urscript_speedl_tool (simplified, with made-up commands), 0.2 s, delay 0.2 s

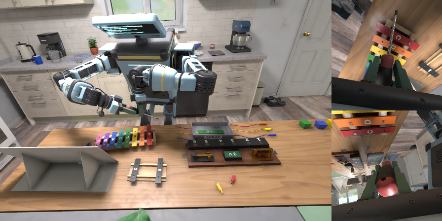R -194 445 725, 77 57 29, -35 0 94, 32. L -161 466 737, -9 100 -4, 35 -1 -94, 31. Base. Camera 637, -3 53 85, 100 5 0

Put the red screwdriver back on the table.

right: speedl(in_tool([0.001, 0.002, 0.001, 0.00, 0.00, 0.00]), a=5)
right: rq_move(254)
left: speedl(in_tool([0.000, 0.000, 0.000, 0.00, 0.00, 0.00]), a=5)
left: rq_move(254)
set_base([0.000, 0.000, 0.00])
